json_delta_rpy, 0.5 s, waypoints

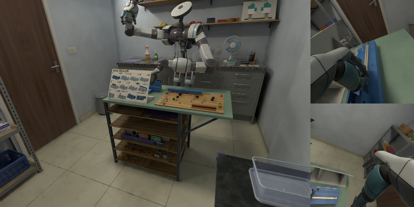R 650 -220 1494, 0 0 -100, 100 0 0, 119, tips 21 -14 152, 30 130 154, 6 130 155. L 611 -10 910, 4 -11 -99, -65 75 -11, 2, tips 29 -46 152, 36 -73 156, 8 -64 151. Base. Camera 1834 1043 1395, -70 -58 -41, -63 78 -4

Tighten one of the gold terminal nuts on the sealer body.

{"right": {"position": {"x": -0.3, "y": -0.5, "z": 0.3}, "thumb": {"thumb_x": 0.0, "thumb_y": 0.1, "thumb_z": 0.0}}, "left": {"position": {"x": 0.1, "y": -1.6, "z": 0.8}, "rotation": {"roll": 0.1, "pitch": 0.3, "yaw": -17.1}, "grip": 0.00, "thumb": {"thumb_x": -10.8, "thumb_y": -26.0, "thumb_z": -12.0}, "index": {"index_x": -5.8, "index_y": 20.9, "index_z": -8.6}, "middle": {"middle_x": 0.6, "middle_y": 0.9, "middle_z": -0.6}}, "base": {"forward": 0.0, "left": 0.1, "turn_left": 0.0}}
